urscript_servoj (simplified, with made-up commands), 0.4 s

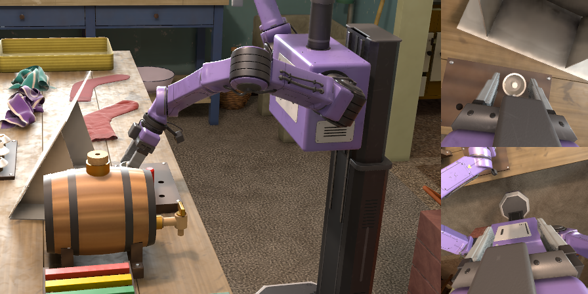R joints 161 20 79 81 96 147 -171, 290 -42 500, 0 0 -100, 0 -100 0, 94. L joints 117 18 51 99 -84 -60 101, 583 55 66, 50 0 -87, -1 -100 0, 63. Torso joints 657. Camera 777 1874 874, -22 -90 -38, -97 22 4
right: servoj([2.8043, 0.3431, 1.3716, 1.4194, 1.6788, 2.5605, -2.9775])
right: rq_move(0)
left: servoj([2.0459, 0.3062, 0.8966, 1.7196, -1.4704, -1.0473, 1.7687])
left: rq_move(84)
set_torso([0.657])

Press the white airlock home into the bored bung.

right: servoj([2.8040, 0.3435, 1.3716, 1.4203, 1.6789, 2.5599, -2.9772])
left: servoj([2.0449, 0.3054, 0.8975, 1.7175, -1.4689, -1.0486, 1.7674])
left: rq_move(146)
